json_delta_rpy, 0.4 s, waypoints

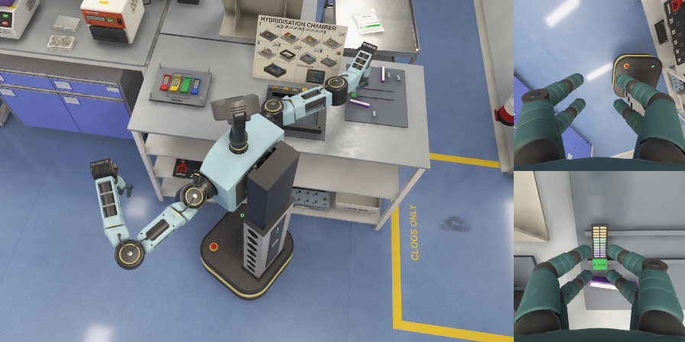R -30 -781 65, 0 0 -100, -85 -53 0, 17, tips 19 -17 131, 19 17 131, -19 17 131, -19 -17 131. L 338 368 162, 0 0 -100, 0 -100 0, 38, tips 19 27 131, 19 -27 131, -19 -27 131, -19 27 131. Base. Camera -481 610 1660, 28 -39 -88, -78 -63 3

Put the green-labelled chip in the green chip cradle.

{"right": {"position": {"x": 0.4, "y": -1.7, "z": -34.6}, "grip": 0.15, "thumb": {"thumb_x": 0.0, "thumb_y": -0.1, "thumb_z": 0.0}, "index": {"index_x": 0.0, "index_y": 0.1, "index_z": -0.1}, "middle": {"middle_x": 0.0, "middle_y": -0.2, "middle_z": -0.1}, "ring": {"ring_x": 0.0, "ring_y": -0.1, "ring_z": 0.0}}, "left": {"position": {"x": -0.1, "y": -0.1, "z": 0.1}, "rotation": {"roll": -0.1, "pitch": 0.1, "yaw": 0.0}, "grip": 0.33, "index": {"index_x": 0.0, "index_y": -0.6, "index_z": -0.3}, "middle": {"middle_x": 0.0, "middle_y": -0.6, "middle_z": -0.3}, "ring": {"ring_x": 0.0, "ring_y": 0.2, "ring_z": 0.0}}, "base": {"forward": -0.1, "left": -0.1, "turn_left": 0.0}}
